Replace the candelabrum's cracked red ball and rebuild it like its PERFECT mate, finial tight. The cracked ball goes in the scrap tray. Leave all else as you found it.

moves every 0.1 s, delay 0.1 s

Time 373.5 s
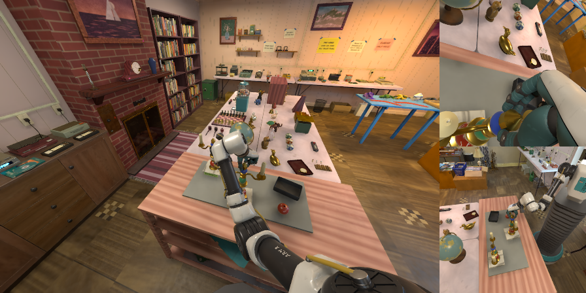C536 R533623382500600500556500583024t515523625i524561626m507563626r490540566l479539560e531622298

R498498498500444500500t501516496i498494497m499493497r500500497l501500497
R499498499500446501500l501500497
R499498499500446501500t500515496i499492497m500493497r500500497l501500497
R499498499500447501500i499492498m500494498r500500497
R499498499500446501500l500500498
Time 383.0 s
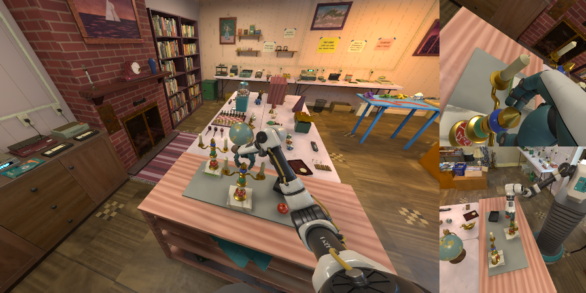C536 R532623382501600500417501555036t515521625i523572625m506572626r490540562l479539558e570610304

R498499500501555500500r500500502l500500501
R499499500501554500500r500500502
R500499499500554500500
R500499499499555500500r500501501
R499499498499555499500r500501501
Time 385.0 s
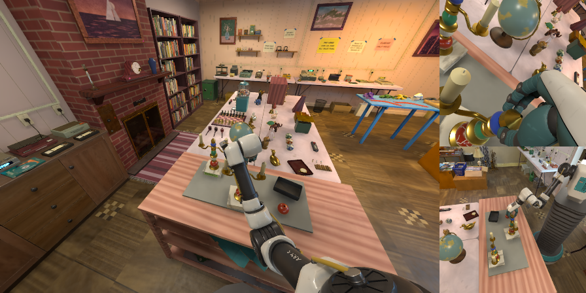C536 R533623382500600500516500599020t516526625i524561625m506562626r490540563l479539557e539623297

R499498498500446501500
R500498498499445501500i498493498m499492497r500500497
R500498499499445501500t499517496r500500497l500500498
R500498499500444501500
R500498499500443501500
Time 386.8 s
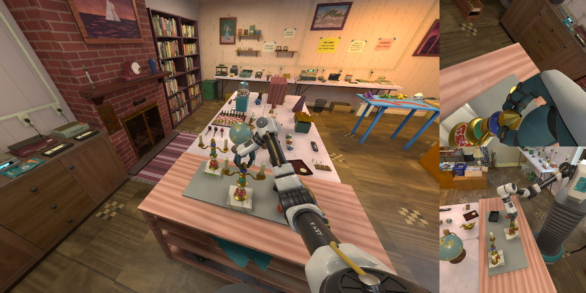C536 R532622381500600500401500488021t517526625i524562625m506563626r490543556l478542551e561602314

R499498500500501499500t499495500i500506500m500507500r500500501l500499501
R499501499500505499500t498494499i500510499m500509499r500499504l500498504
R500501498500524500500t498497500i499508500l500499503
R501499498500544500500t499501500i499504500m500503499r500499507l501499505
R501498498500555500500
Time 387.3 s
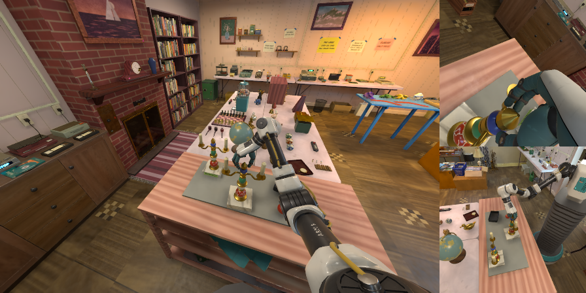C536 R532623381501600500400501510038t516519625i524572625m506572625r490541560l478540554e568607308

R499498498500557500500i500499500r500499504l500500503
R498498499500557500500t499501500r500500502l500500502
R497498499501555500500r500500502l500500502
R498499500501555500500
R499499500500554500500
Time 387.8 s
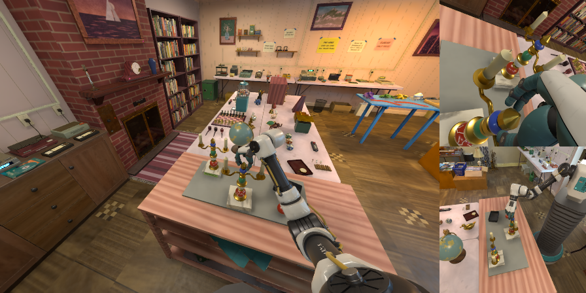C536 R532622382500600500451500587035t515522625i524572625m506572625r490541565l478540558e561620298

R500499499499554500500
R500499498499555499500l501499501
R499499498499557499500
R498499498499557499500t500502500i500499500m500499500
R498499498499558499500t500506500i500495500m500496500
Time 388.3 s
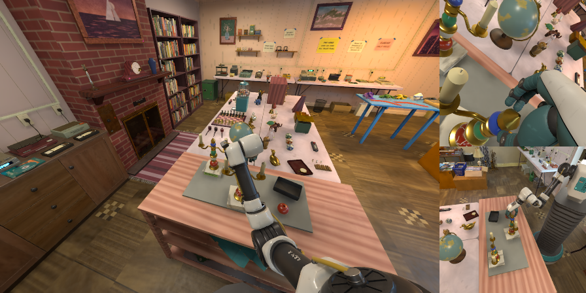C536 R533622382499600500543500590035t515522625i524572625m506572625r490541566l479539560e532622298

R499499498499558499500
R499499498499545499500t500506500i500495500m500496500
R499498499499524499500t500500499i500495500m500496500
Ri500495500m500496500
Ri500495500m500496500
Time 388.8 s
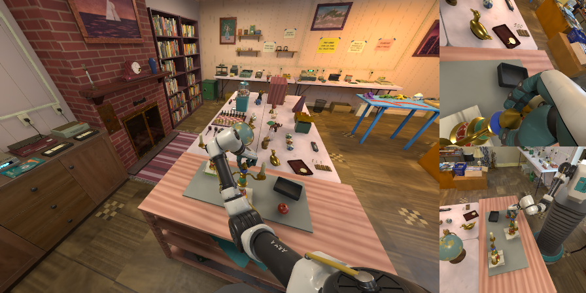C536 R533622382500600500591500541025t514525625i524564625m506566625r490541566l479539560e523615304

R499499498500485500500i500497500m500495500
R498499499500463500500t501500500i500501500m500495500
R498499498500447500500t501505499i499497499m500499499
R498498498500442500500t501511498i499494498m500497498r500500497l500500498
R499498499500443500500t500517496i499492498m500495497l500500497
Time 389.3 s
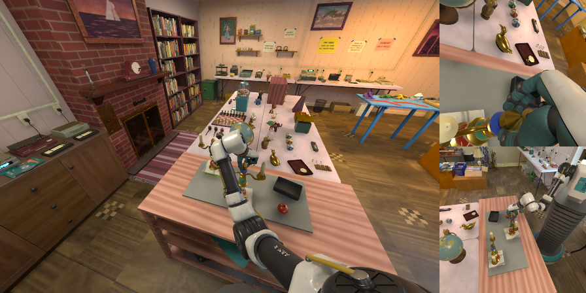C536 R533623382500600500559500581023t515525624i524562625m506563625r490541566l479539560e532622298

R499497499500445500500t500515496m500493497l501500497
R499497499500446500500t500515496i499492497r499500497l501500497
R499498499500447501500
R499497499500446501500i498493498r500500497l500500498
R499497499500446501500t499515496r500500497l500500498
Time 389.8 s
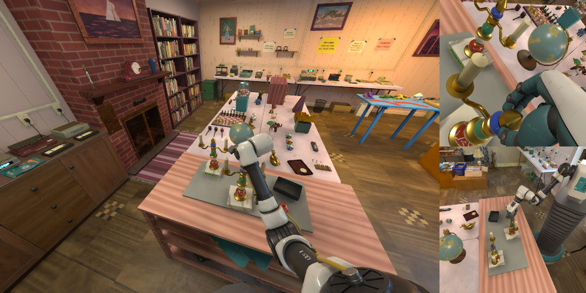C536 R532623382501600500478501598021t515526624i524561625m507563625r490540561l479539555e555622297

R500498499500445501500
R500498500500444501500r500501497l500501498
R500498500500443501500
R500498500500442501500
R500497500500446501500r500501499l500501499
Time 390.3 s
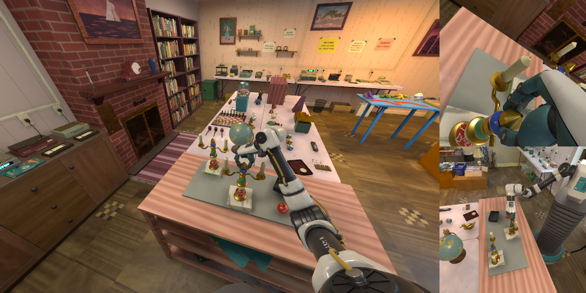C536 R532623382501600500408501538021t515526624i523561625m507563625r490541558l479540553e569610306

R499495500499466500500
R499494501499487500500
Rt498515496r499501499l500501499
R500494500
hold
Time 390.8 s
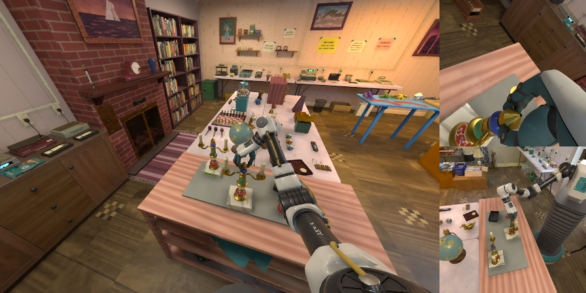C536 R532622381500600499401500488021t516527624i523562626m507563625r490542557l478541551e561602314

hold
Rt498510497i499494498m499495498
Rt499503500i500498500m500499500
Rt500499500i500501500m500501500
Rt500497500i500504500m500504500
R499498500t500495500i500507500m500507500r500500501l500500501
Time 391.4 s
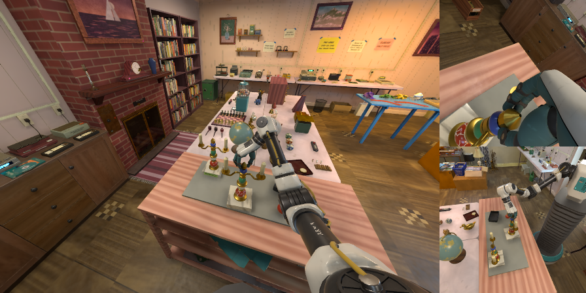C536 R532622381500600500401500488023t516525624i524563626m507564625r490542556l478542551e561602314

R499501499500505499500t499495500i500510499m500507500r500498503
R500502499500524499500i500507499r500498506l501498505
R501500499500544500500t499501500i500503500r500499504l501499503
R501498498500556500500t500502500r500500503l501498505
R500498498501558500500i500499500r500500502l500499504
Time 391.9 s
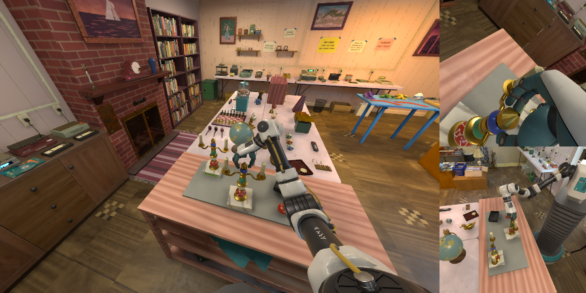C536 R532623381501600500402501518037t515520624i524572625m507571625r490540561l478540555e567606309

R498498498501557500500
R497498499500555501500r500500502
R498498500500554500500r500500502l501500501
R499499500500554500500r500500502l501500501
R499500499500554500500r500500502
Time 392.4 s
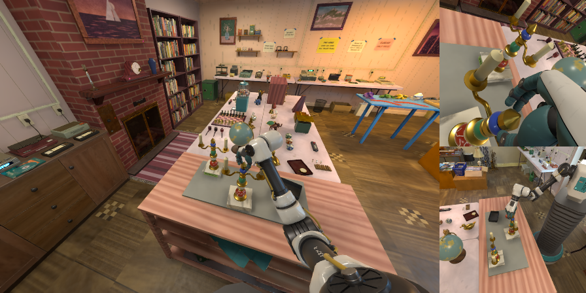C536 R532622382500600500468500595035t515522624i524571625m507571625r490540564l479539559e556622297

R500500499499555499500
R500499498499556499500
R499499498499558499500t500501500m500499500
R498499498499558499500t500505500i500496500m500495500
R498499499498558499500
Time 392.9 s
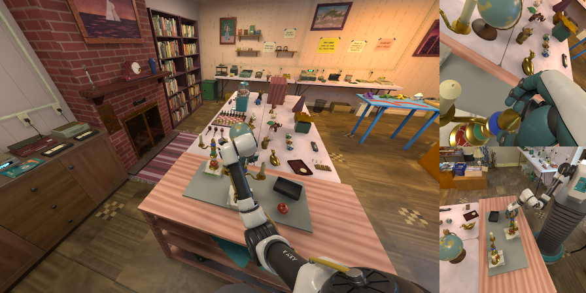C536 R533622382499600501551500586035t515522624i524571625m507571625r490540566l479539559e533622298

R498498498499544499500t500505500i500496500m500495500
R498498498499523499500t500499500i500496500m500495500
Ri500496500m500495500
Rt501499500i500496500m499500500
R499498498500485500500i500495500m500501500
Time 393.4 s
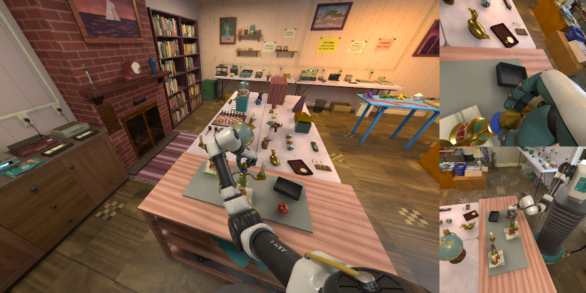C536 R533622382500600500591500541026t514524625i524565625m507565626r490540566l479539559e523615303

R498499499500464500500i500495500
R499499499500448500500t500505499i500499499m500497499
R499498498500443500500t501511498i499497499m500494498r500500498l500500498
R499497498500442500500t501516496i499495498m499492497r500500497
R499497499500445500500t500515496i499493498m500493497l501500497
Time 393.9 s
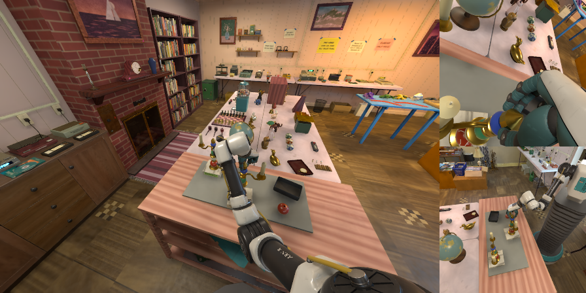C536 R533623382500600500551500586022t516526624i524562625m506564625r490540565l479539559e532622298

R500497499500446500500t499515496i499492497m500492497r500500497
R500497499501446501500i499493498r500500497l501501497
R500497499500446501500
R500497499500446501500r500500497l500500498
R500497500500445501500l500500498
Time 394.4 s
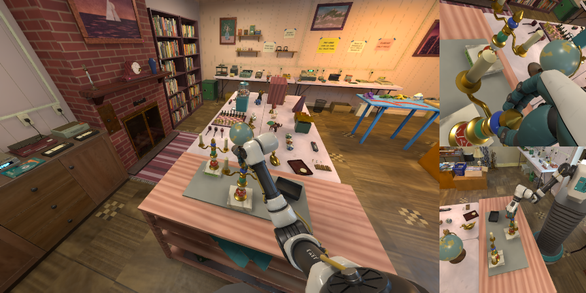C536 R532623382501600500460501592020t517527624i524561625m507563625r490540561l479540555e561620298

R500498500500444501500r500501497l500500498
R500498500500443501500
R500497500500442501500t498515496r500501498l500501498
R500497500500446501500
R499495500500466501500
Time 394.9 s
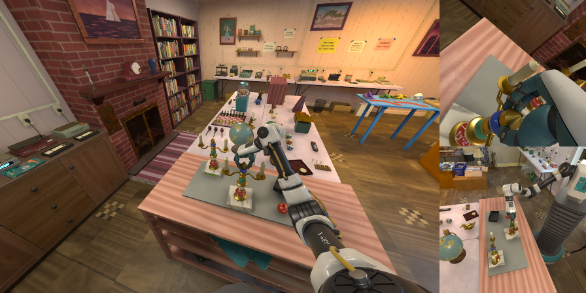C536 R532623381501600500402500519020t517527624i524561625m507563625r490541557l479540552e567607309

R499494500500486500500r500501499l500501499
R499494500
hold
hold
hold
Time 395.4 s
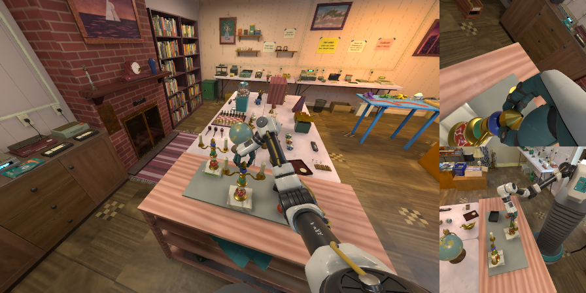C536 R532622381500600501401500488020t516527624i524561625m507563625r490542556l478542551e561602314

R499495500
R499493500
R499492500
R499492500
R500494499499500500500
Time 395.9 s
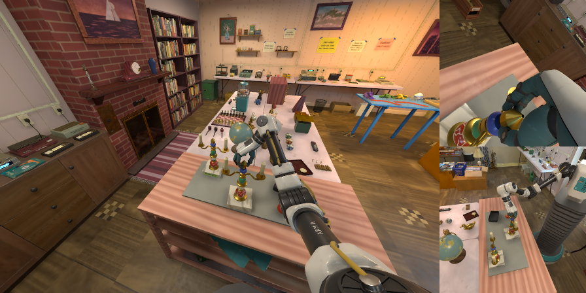C536 R532620381500600501401500488020t515527624i524561625m507563625r490542556l478542551e561602315

hold
hold
hold
hold
hold
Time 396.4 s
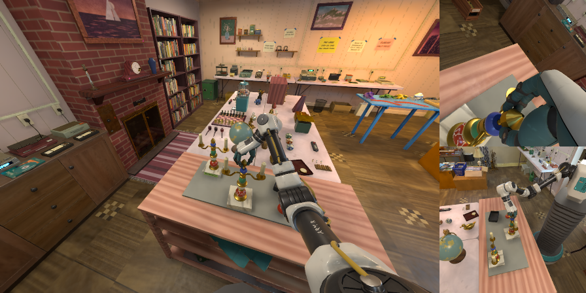C536 R532619381500600500401500488020t514527624i524561625m507564625r490542556l478542551e561601315

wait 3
R500494498500504500500
R500491498500509500500t502515496m499491497r499501500
R500488498500515500500
R499487498501518500500
R499485498501519500500
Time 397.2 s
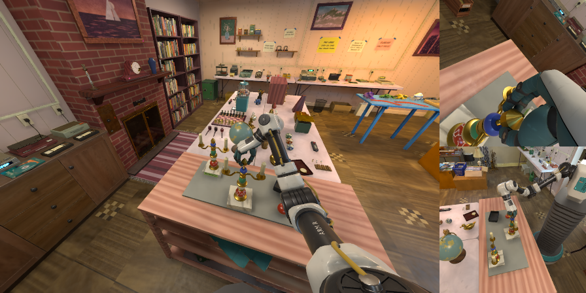C536 R532617381500600500400500500020t514527624i524561625m506564625r490543556l478542551e564602313

R500485498500518500500
R503487502500517500500
R509490506500515500500
R520493515500512500500
R531497522500510500500
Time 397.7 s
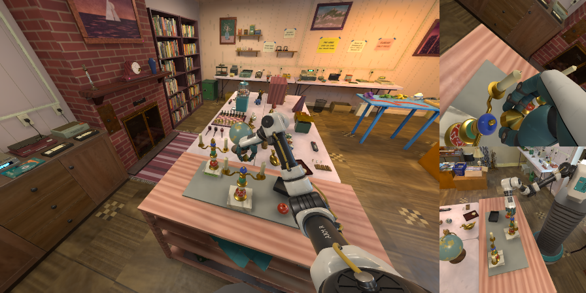C536 R535611383500600500405500532020t515527624i524561625m506563625r489543556l478542551e570602311

R539504526500510500500
R543512526500511500500
R541524520501511499500
R536535511501511499500
R529545501501511499500
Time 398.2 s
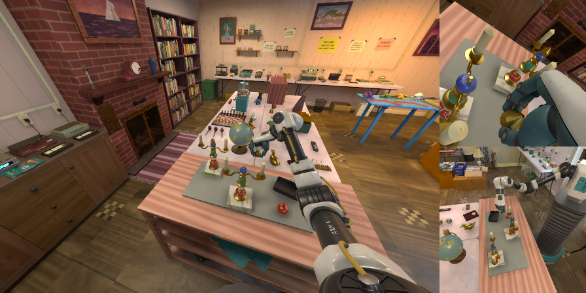C536 R552616395499600499412500547020t515527624i524561625m506563625r489543556l478542551e574597312

R522549494501511500500
R517552490501510500500
R515552489500509500500
R514553488500509500500
R514553488500509500500
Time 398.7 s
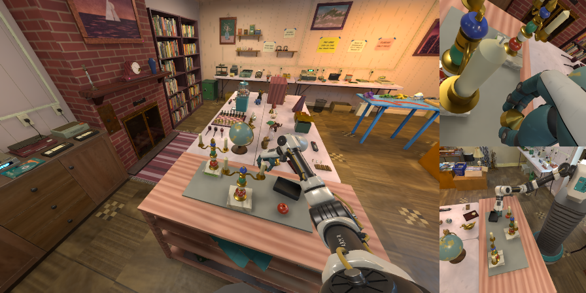C536 R564642393500600500421500562020t515527624i524561625m506563625r489543556l478542551e582604301

R515552488501509499500
R514551488501509499500
R513550489500508500500
R511548491500507500500
R506543494500505500500
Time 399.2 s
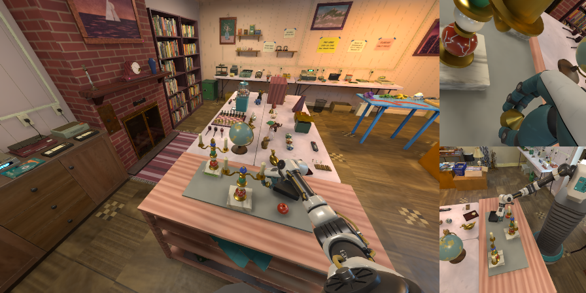C536 R572672388500600500433500574020t515527624i524561625m506563625r489543556l478542551e582613293

R502536496
R500525498
R500516498
R500506499
hold
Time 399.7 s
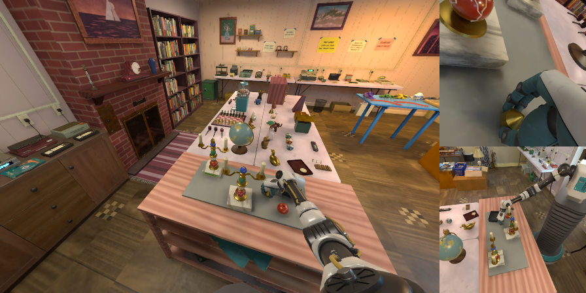C536 R574687386500600500435500576020t515527624i524561625m506563625r489543556l478542551e577615295

hold
R499499498500501500500t501511497i499496499m500493497
Rt500504499i500499499m500498499
R499499498500500500500t500499500i500501500m500501500
R499499498500498500500t500497500i500503500m500503500
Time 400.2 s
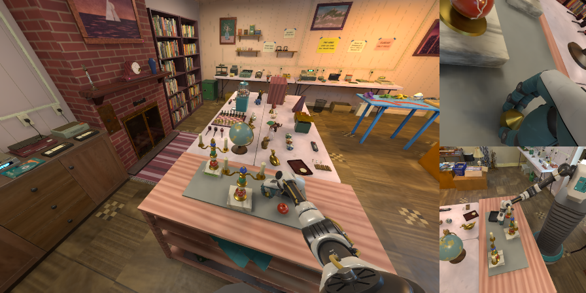C536 R574687387500600500436500577021t515527624i524561625m506564625r489543556l478542551e577615295

R499499498500499500500t500495500i500505500m500505500
R499497498t500487500i500515500m500514500r500499502l500499504
R499485499t500485500m500515500r500498506l500499503
R498470500500501500500t500491500i500507500m500511500r500499505l501498506
R494454502500502500500t500495500i500506500m500507500l500500503
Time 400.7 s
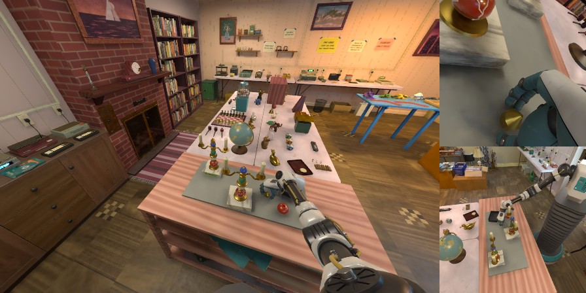C536 R574685386500600500435500576044t515516624i524575625m506576625r490542558l478541553e578615294

R488445503500503500500t500499500m500502500r500500502l500501503
R483442505500504500500r500500502l500500502
R480442507500505500500
R479443508500505500500r500500502
R479442509500505500500r500500502l501500501
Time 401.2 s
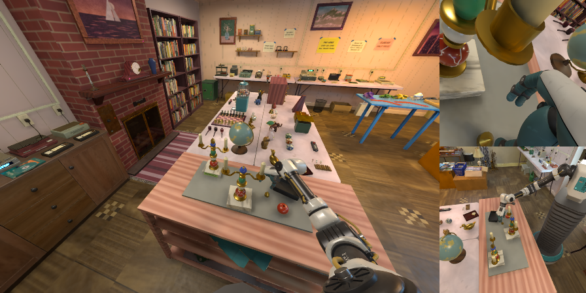C536 R568660389500600500440500580054t515512624i524580625m506582625r490541563l478540558e585612291

R479443508500505500500l501500501
R479442508500505500500
R479444507500505500500r500499501l500499501
R479443507500505500500
R477445505500506500500
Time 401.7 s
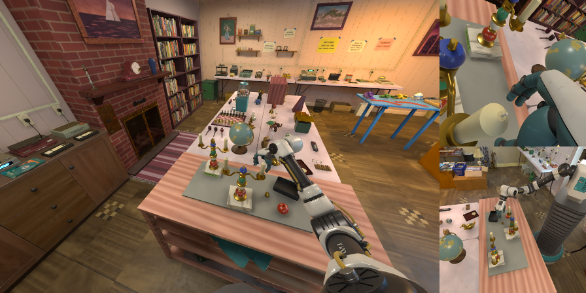C536 R558632394500600500447500585054t515512624i524580625m506582625r490541565l479540559e582608299

R474448502500506500500
R471461494500506500500l501500500
R468476486500506500500
R465497475500506500500
R465512469500506500500
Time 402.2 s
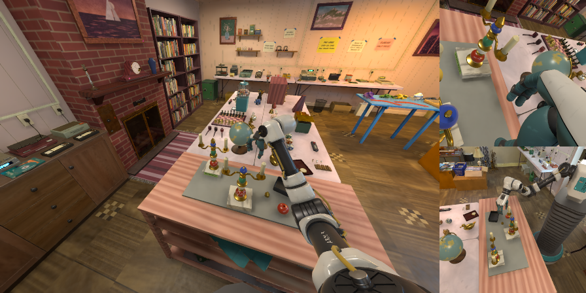C536 R545611393500600500456500590054t515512624i524580625m506582625r490540566l479539560e570607307

R471519470499505500500
R480517477499503500500
R489510487500502500500
R496503495
R499499499500500500500
